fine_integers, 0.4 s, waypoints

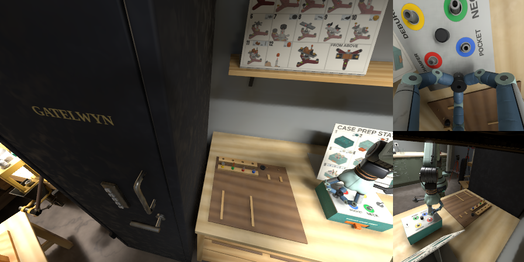R 464 -300 959, 0 0 -100, -66 75 0, 21, tips 0 -18 131, 16 9 132, -16 9 132. Base. Camera 53 227 1567, 74 15 -65, 20 -98 0
46389,-30013,95891,11154,-29368,27,2073,0,-1826,13110,1611,887,13154,-1607,905,13227,0,0,0

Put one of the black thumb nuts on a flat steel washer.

46394,-30023,95184,10916,-29424,-11,597,0,-1373,12947,869,569,12747,-858,517,12747,5,4,-1
